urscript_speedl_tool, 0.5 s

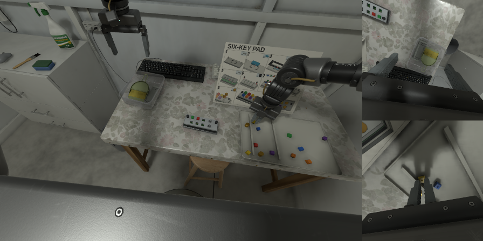R 366 570 385, 0 100 0, 79 0 -61, 9. L -181 278 487, 0 100 0, -100 0 10, 110. Base. Camera 603, 0 83 56, 100 0 0

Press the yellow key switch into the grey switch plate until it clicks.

speedl(in_tool([0.001, 0.000, 0.004, 0.00, 0.00, 0.00]), a=5) # right
rq_move(254) # right
speedl(in_tool([0.000, 0.000, 0.000, 0.00, 0.00, 0.00]), a=5) # left
rq_move(0) # left
set_base([0.000, 0.000, 0.000])
